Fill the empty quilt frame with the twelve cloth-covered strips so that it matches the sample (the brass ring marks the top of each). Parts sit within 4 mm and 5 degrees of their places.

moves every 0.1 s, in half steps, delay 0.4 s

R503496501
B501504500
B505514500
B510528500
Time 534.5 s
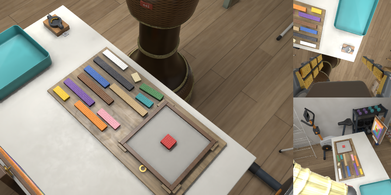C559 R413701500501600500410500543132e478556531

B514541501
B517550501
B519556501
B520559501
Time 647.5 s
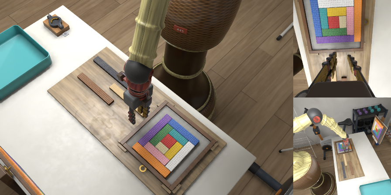C559 R499751391500600500430500428039e524592442

R482514549
R489512533
R494508522
R498502510
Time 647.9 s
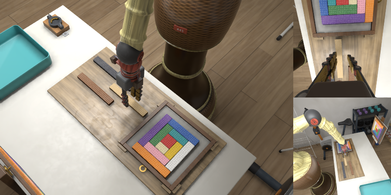C559 R494754407501600500430500428039e519591447

hold
hold
hold
hold
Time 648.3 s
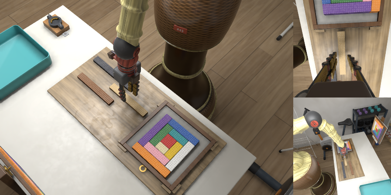C559 R492757413500600500430500428039e515592449

hold
R503498501
hold
hold
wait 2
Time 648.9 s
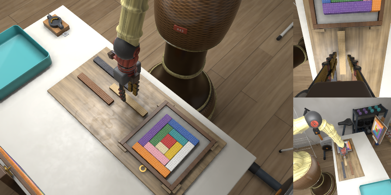C559 R492757413500600500430500428039e516592449

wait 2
R499504503
R499512503
R501522502
R500526500
R501524502
R501514502
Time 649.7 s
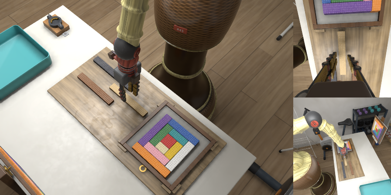C559 R492758413500600500430500428039e515593449

R501504502498500501500
hold
hold
R499496503500500500484
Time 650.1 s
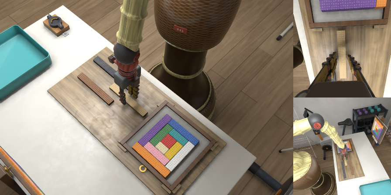C559 R492764413500600501430501428039e514598447

hold
R501498502
hold
hold
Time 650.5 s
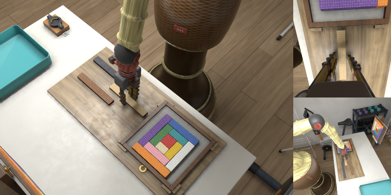C559 R492764413500600500430500428039e514598447

hold
hold
hold
R501496502500500500492
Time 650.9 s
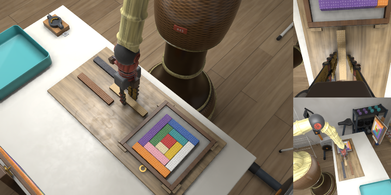C559 R492764413500600500430500428030e514598447

hold
hold
hold
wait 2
R499488503
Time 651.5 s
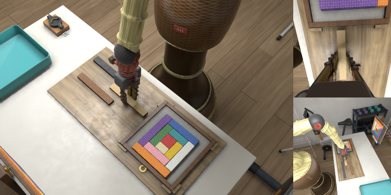C559 R492764413500600500430500428029e514598447

R501478502
R502462499500504500500
R507450495500508500500
R519450479500518500500
R532460464500528500500
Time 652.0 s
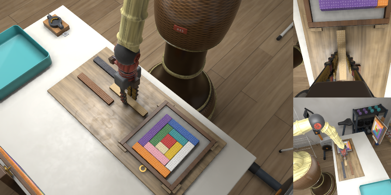C559 R492764413500600500430500428029e514597447

R542472451500536500500
R546480445499538498500
R547486444499538498500
R546486445499536498500
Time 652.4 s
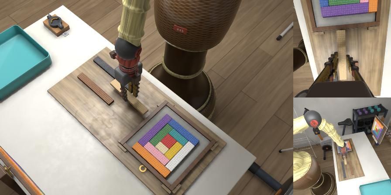C559 R494754410500600500424500435029e519590448

R546488445499536498500
R546492447499538498500
R548494446497538499500
R547492444498538501500
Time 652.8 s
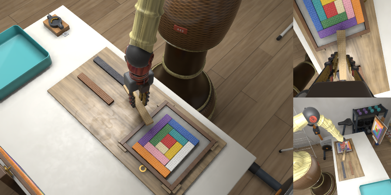C559 R504751398500600500409500458029e527590443

R546494445500538500500
R546496445499538498500
R546498447497538499500
R546498445497538499500
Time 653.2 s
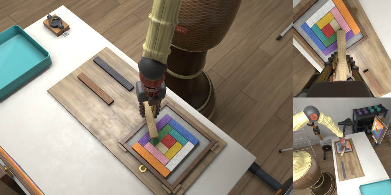C559 R514750386500600500401500485029e534592438

R546498447499536498500
R546500445499536498500
R546502445497538499500
R546504447497538499500
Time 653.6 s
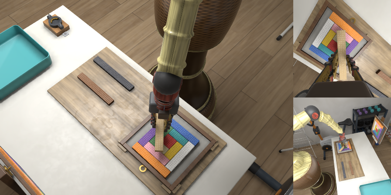C559 R524750374499600501401499513029e540595433

R545504448497536499500
R542508451500534500500
R538512457499532498500
R531512462497528499500
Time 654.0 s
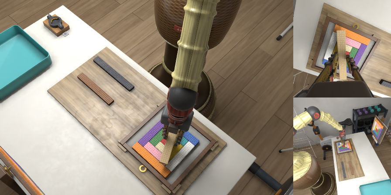C559 R533751362500600501408500539029e546601427

R523510472497522499500
R517506479498516501500
R510504489500510500500
R507502495499506498500
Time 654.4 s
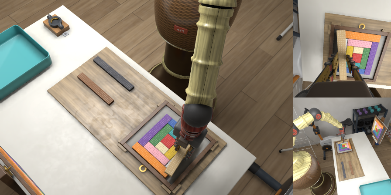C559 R542754351500600501420499560029e551608422

R504500498
hold
R499496503498500501500
hold
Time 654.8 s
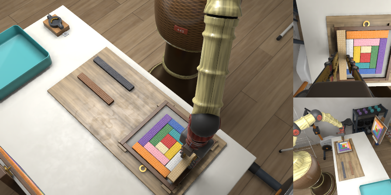C559 R545756347500600501427499569029e553611421

hold
hold
hold
hold
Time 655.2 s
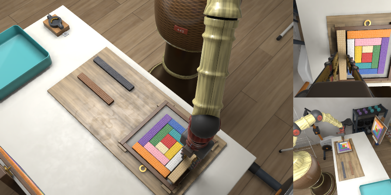C559 R546756346500600500428500569029e553611421

R498496505
hold
hold
hold
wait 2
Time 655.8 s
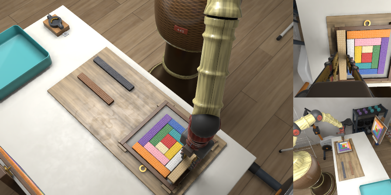C559 R546756347500600500428500569029e553611421

hold
R501502502
R501510502
R499516503
R499512503
R496506506
R493500510
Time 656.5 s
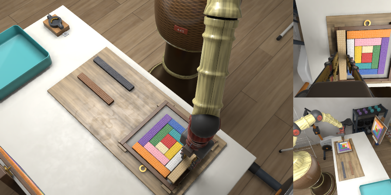C559 R546757346500600500428500569029e553611421

R493498510
R496498506
R497498503
R499500503
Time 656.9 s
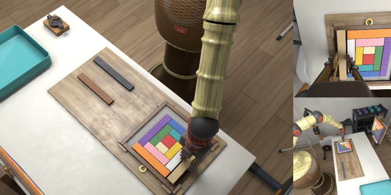C559 R545760347500600500428500569029e552614420

R499500503
R499500503
hold
hold
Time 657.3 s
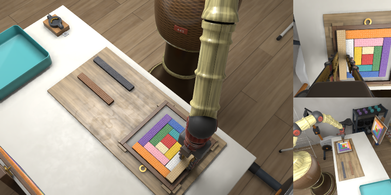C559 R545761347500600500428500569029e552614420

R499496503500500500510
hold
hold
hold
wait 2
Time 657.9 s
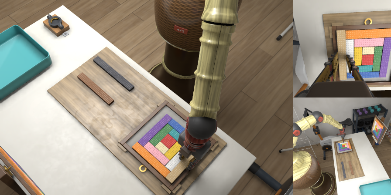C559 R544761347500600500428500569029e552615420

hold
hold
R500488504
R498478505
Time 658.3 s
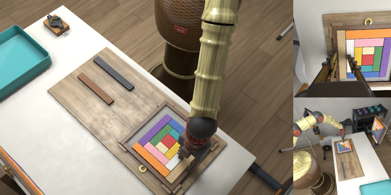C559 R544761347500600500428500569039e552615420

R490466511500494500500
R477460521500488500500
R458464538500478500500
R441472554500470500500
R431482566500464500500
R427486567500464500500
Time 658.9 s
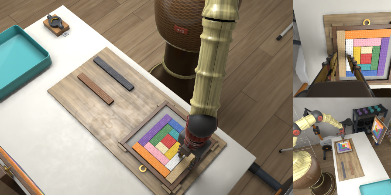C559 R543757349500600500426500567039e551609422

R427490567503462501500
R427490567503462501500
R427492567501462502500
R425494568501464502500
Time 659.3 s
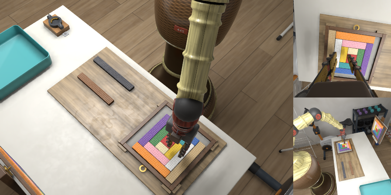C559 R531752360500600499413501549039e543601428

R426494570501464502500
R426496570501462502500
R428496569501462502500
R427498567501462502500
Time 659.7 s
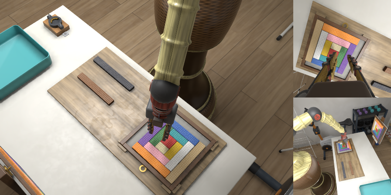C559 R516751373500600500403500523039e533596434

R427498567503462501500
R427500567503464501500
R425500568500464500500
R425500568500462500500
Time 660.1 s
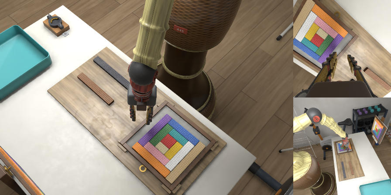C559 R500751387500600499400500496039e524593441

R425500568501462502500
R430502568501464502500
R431506566501464502500
R433508562501464502500
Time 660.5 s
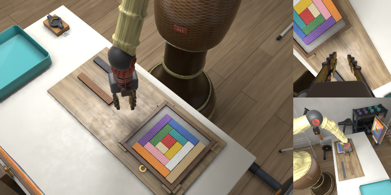C559 R485752401501600500405501470039e513592449

R443512554501468502500
R453512547501474502500
R463512536501480502500
R473512527501484502500
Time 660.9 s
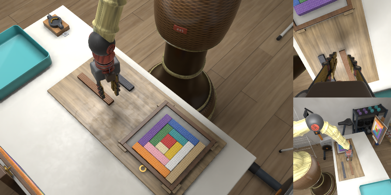C559 R470753415501600500416500445039e503593456

R482510519501490502500
R491504510501494502500
R498498505
hold
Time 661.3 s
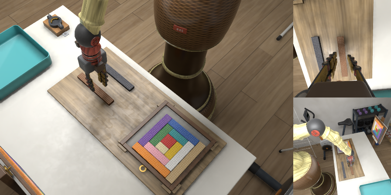C559 R460756424501600500428500431039e497596460

hold
hold
hold
hold
